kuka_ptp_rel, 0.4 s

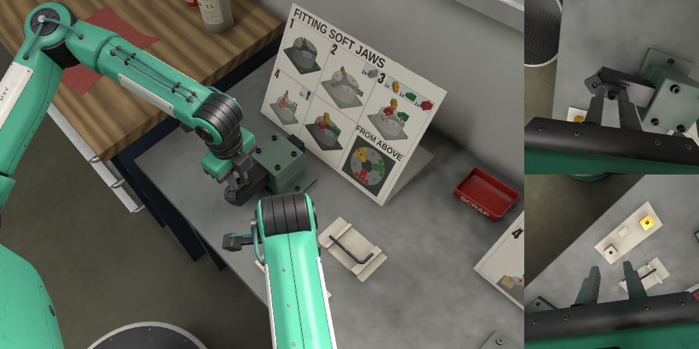R joints 105 29 -97 99 -77 88 -96, 575 -92 164, -1 0 -100, 28 96 0, 34. L joints 111 37 -111 103 105 -79 -8, 574 166 122, -1 0 -100, 94 35 -1, 21. Torso joints 550. Base. Camera 485 -362 944, 14 52 -84, 88 -46 -13

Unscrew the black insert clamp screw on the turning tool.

R: PTP_REL {A1 -0.08, A2 0.03, A3 -0.05, A4 0.05, A5 -0.09, A6 -0.09, A7 0.01}
L: PTP_REL {A1 -2.35, A2 0.63, A3 2.98, A4 -0.01, A5 -1.61, A6 -1.84, A7 -45.60}
SET_torso({t1 1.1})
